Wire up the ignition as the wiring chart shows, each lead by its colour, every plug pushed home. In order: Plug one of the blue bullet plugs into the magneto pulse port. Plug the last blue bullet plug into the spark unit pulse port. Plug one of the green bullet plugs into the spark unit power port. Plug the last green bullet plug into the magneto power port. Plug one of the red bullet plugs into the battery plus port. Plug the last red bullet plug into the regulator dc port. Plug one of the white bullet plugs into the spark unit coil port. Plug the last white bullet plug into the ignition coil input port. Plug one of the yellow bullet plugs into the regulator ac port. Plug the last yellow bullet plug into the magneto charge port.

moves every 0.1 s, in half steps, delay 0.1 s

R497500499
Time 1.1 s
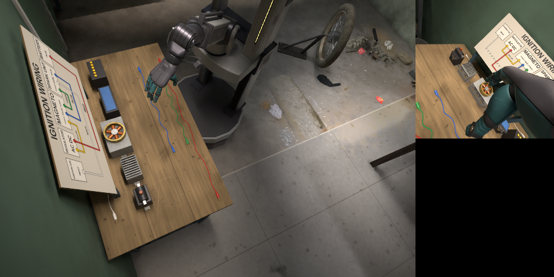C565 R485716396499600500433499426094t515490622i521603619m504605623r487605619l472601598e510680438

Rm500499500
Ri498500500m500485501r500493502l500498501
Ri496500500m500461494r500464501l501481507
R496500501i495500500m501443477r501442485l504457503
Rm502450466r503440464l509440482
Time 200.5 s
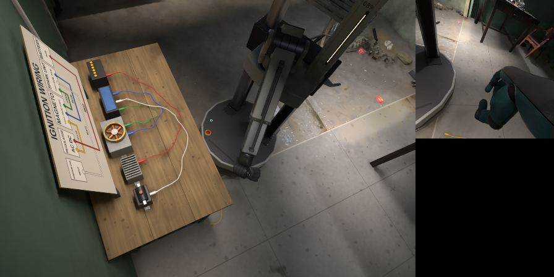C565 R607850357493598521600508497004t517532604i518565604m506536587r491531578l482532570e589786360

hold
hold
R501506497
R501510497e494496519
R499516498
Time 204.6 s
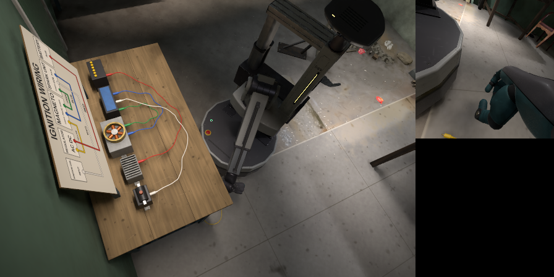C565 R607935357493598521600508497004t517532604i518565604m506536587r491531578l482532570e588869361

R500552500e496538512
R499548498e498536511
R499542498e498530511
R500536500e498524511
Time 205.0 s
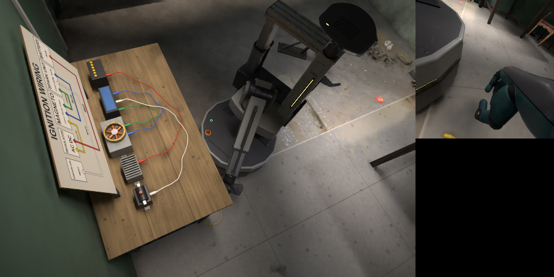C565 R607943357493598521600508497004t517532604i518565604m506536587r491531578l482532570e588879361

R500530500
R500524500e495510510
R502518499
hold
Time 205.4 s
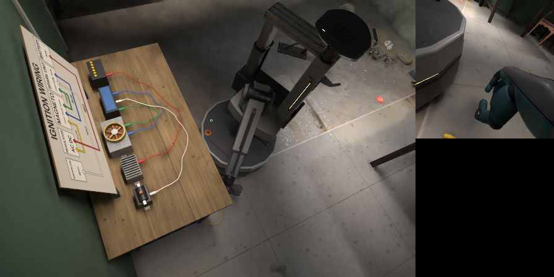C565 R607949357493598521600508497004t517532604i518565604m506536587r491531578l482532570e588885361

hold
hold
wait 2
R500510500
R499522498e495508510
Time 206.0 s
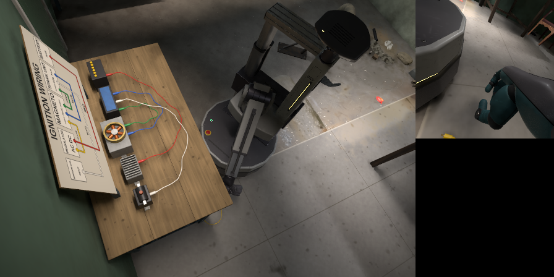C565 R607950357493597521600508497004t517532604i518565604m506536587r491531578l482532570e588886361

R499536498e495522510
R500548500e497532510
R500548500e497534510
R499546498e497534510
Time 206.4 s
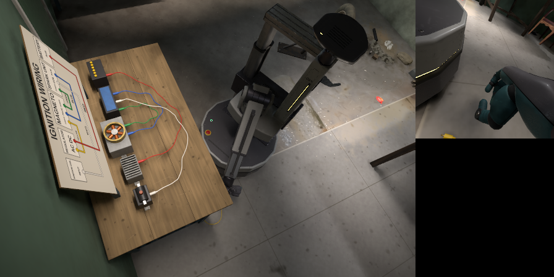C565 R607955357493597521600508497004t517532604i518565604m506536587r491531578l482532570e588892361

R499548498e497534510
R500548500e497534510
R500546500e497534510
R500548500e497536510
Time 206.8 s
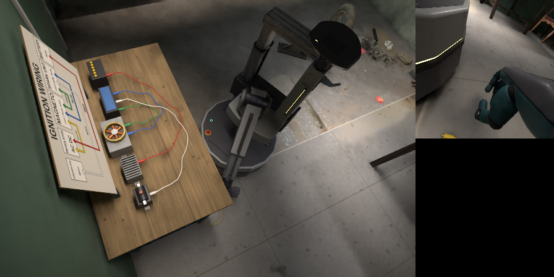C565 R607965357493597521600508497004t517532604i518565604m506536587r491531578l482532570e588901361

R500552500e497538508
R500552500e498538507
R500550500e498538507
R502548499e498536507
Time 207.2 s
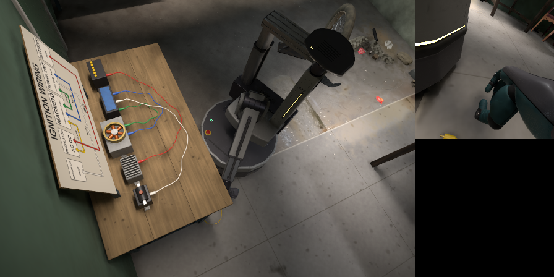C565 R607975357493597521600508497004t517532604i518565604m506536587r491531578l482532570e588911361

R501548497e498534507
R499542498e496528506
R500532500e497520508
R500518500
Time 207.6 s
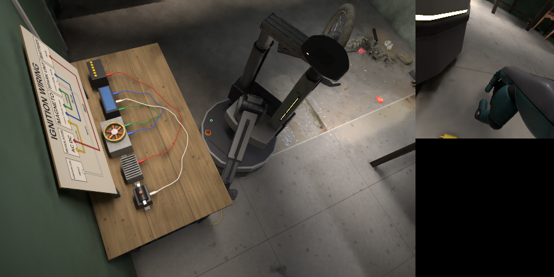C565 R607984357493597521600508497004t517532604i518565604m506536587r491531578l482532570e588920361

hold
hold
hold
hold
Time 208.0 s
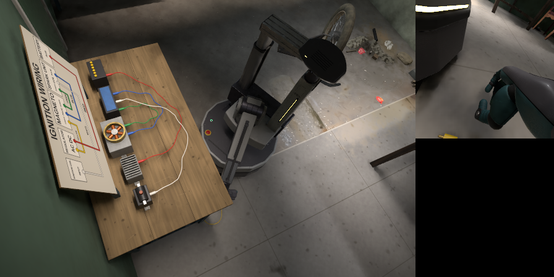C565 R607986357493598521600508497004t517532604i518565604m506536587r491531578l482532570e588922361

R471518507499494498500
R440534512499488498500
R422544515499484498500
R420542514500484500500
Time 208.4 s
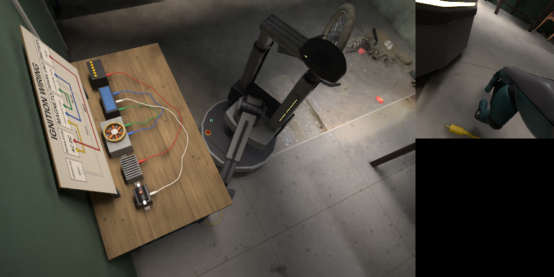C565 R603988358493598521600507499004t517532604i518565604m506536587r491531578l482532570e583925361

R430536512501486502500
R446530510501488502500
R470518505
R490508502
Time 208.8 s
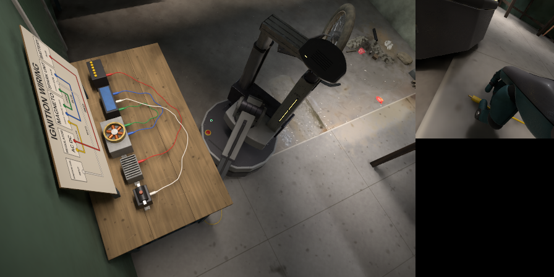C565 R587996361492598519599506511004t517532604i518565604m506536587r491531578l482532570e572931361

R498504501
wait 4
R501504502
hold
hold
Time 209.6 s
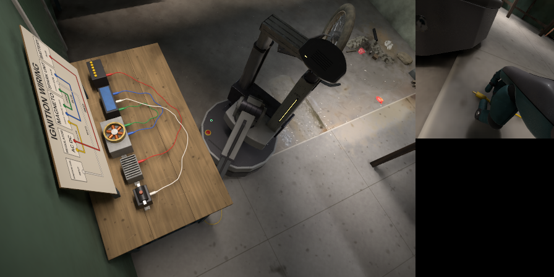C565 R585996361491598519599507512004t517532604i518565604m506536587r491531578l482532570e571932361

hold
R504510500502506499500
R507518502502510499500
R506524500
R502524499
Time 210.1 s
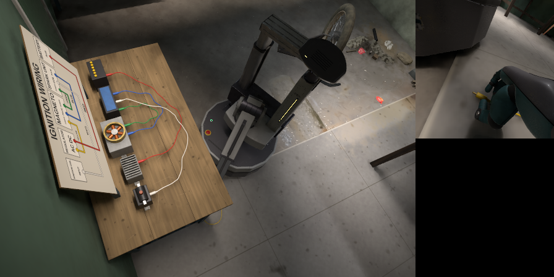C565 R586997361492598520599506509004t517532604i518565604m506536587r491531578l482532570e571933362

R500516500
hold
hold
R500504500
R500508500
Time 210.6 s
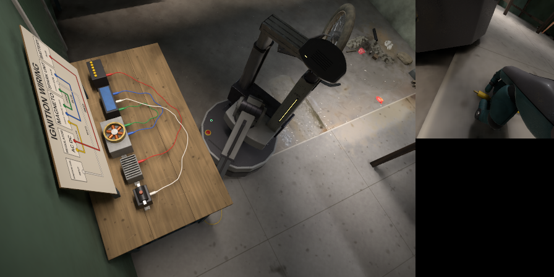C565 R586999361492598520600506507004t517532604i518565604m506536587r491531578l482532570e571936362

R500512500
R502516499
R502516499
R500502500
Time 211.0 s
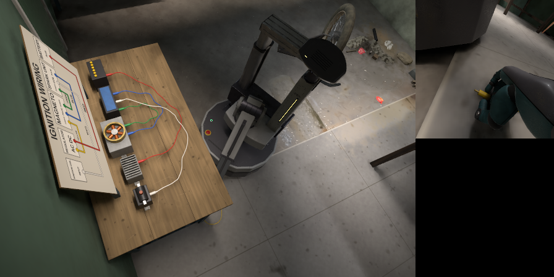C565 R586999361492598520600506507004t517532604i518565604m506536587r491531578l482532570e571937362

Rt500501499
Rt501506497i501496498m500499497r500499497l501499498
Rt501510495i501491495m500498496r500499496l502499496
R500504500t501510495i501490495m500498496r500499496
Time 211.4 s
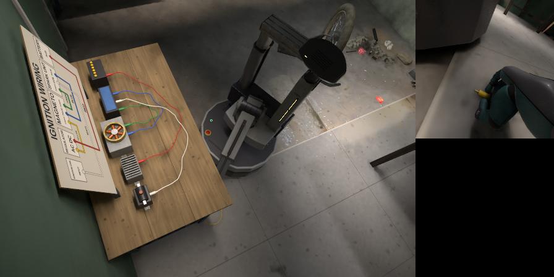C565 R586999361492598520600506507002t517534603i519564604m506536586r491531578l482532569e571937362

Rt501507497i501493497m500498496r500499496l502500496
Ri501495499m500498496r500499496l501499496
Rt501509496i501493498m500499496r500499496l501499496
Rt501514491i502488494m501499496r500499496l501499496
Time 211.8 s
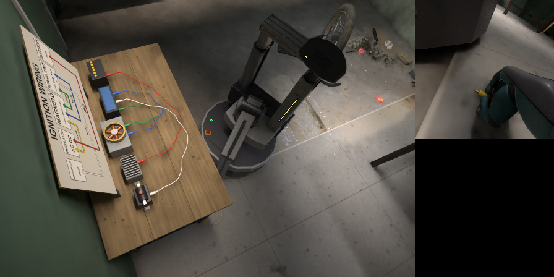C565 R586999361492598520600506507000t518538602i519559601m506534581r492530574l483531565e571937362

R500506500m501499496r500499496
Rt502517488i503485491m500499496r500499496l500500498
Rt502518488m500499496r500499496l500500498
Rm500500496r500500496
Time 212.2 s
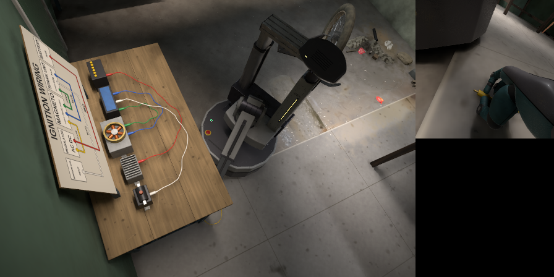C565 R586999361492598520600506507000t518539603i521558602m507532576r492529569l484530559e571937361

Rt502518487r500500496l500501499
hold
Rm500501498r500500497l500501500
hold
R500504500
R500498500
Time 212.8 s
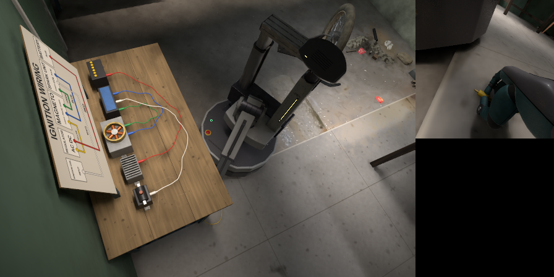C565 R586999361492598520600506507000t518539604i519558602m507533570r492528564l483531557e571937361

R500492500
R516482496498506501500
R538472492498510501500
R557464487498514501500
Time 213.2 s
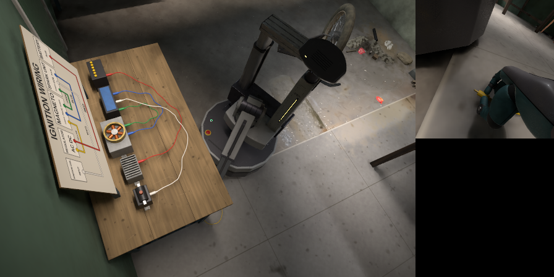C565 R588999361492598520600506506000t518539604i519558603m507533570r492528564l483531557e572935362

R569458484496518500500t502518485i503486491r500501498l501500500
R567460485496518500500
R560464488497516499500
R540478491497510499500
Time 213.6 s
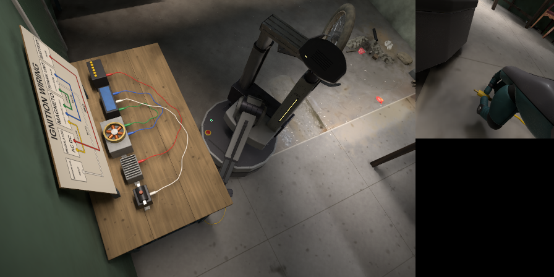C565 R602990358494598518599508493000t518539604i519558603m507533570r492529564l483531556e583926364

hold
R502502499500502500500
hold
hold
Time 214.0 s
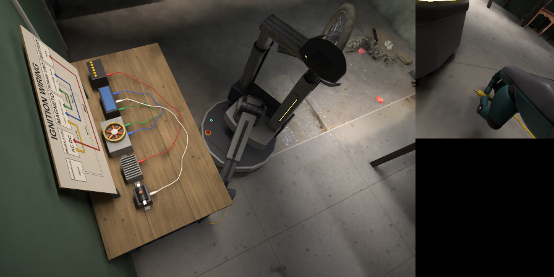C565 R605988357494598518599507490000t518539604i519558603m507533570r492529564l483531556e586923365

R492526490501498497500
R484550480504496499500
R480560476
R481554479504498500500
